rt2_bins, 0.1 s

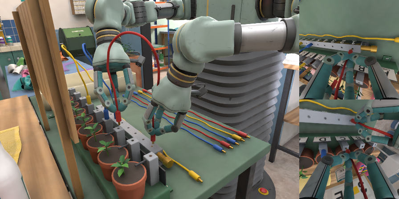R 644 132 152, 17 39 -91, 36 83 42, 1, tips 0 -7 145, 9 3 146, -9 3 146. L 570 184 84, 18 -38 -91, -38 83 -42, 1, tips 0 7 146, 8 -4 147, -9 -3 146. Base. Camera 826 552 348, -51 -77 -38, -82 57 -5

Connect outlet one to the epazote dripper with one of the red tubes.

0 129 129 127 128 128 128 255 128 128 128 128 128 128 128 128 128 129 128 127 128 128 128 255 128 128 128 128 128 128 128 128 128 128 128 128
